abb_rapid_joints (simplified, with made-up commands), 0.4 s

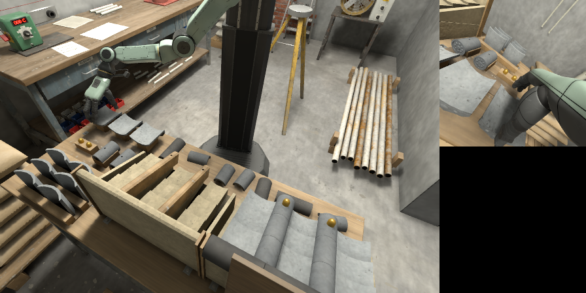R joints 72 35 52 38 -67 -67, 405 -588 82, 9 -2 -100, 96 -25 9, 115, tips 19 -13 147, 30 125 149, 8 126 150, -13 48 80. Torso joints 715. Base. Camera 1148 126 788, -68 -13 -72, -22 97 3
MoveAbsJ [72.3,34.6,52.0,38.2,-66.6,-66.9], v10, fine, tool0;
g_MoveTo 115.2;
Set_thumb [19.4,-13.1,147.5];
Set_index [30.5,125.0,149.2];
Set_middle [8.1,125.7,149.9];
Set_ring [-13.2,48.1,79.8];
Set_torso [715.3];
Set_base [0.0,0.0,0.0];

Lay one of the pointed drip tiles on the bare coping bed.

MoveAbsJ [72.6,35.2,50.5,38.3,-65.8,-67.8], v20, fine, tool0;
Set_thumb [19.3,-12.8,147.6];
Set_middle [8.2,125.7,149.9];
Set_ring [-13.1,48.0,80.5];
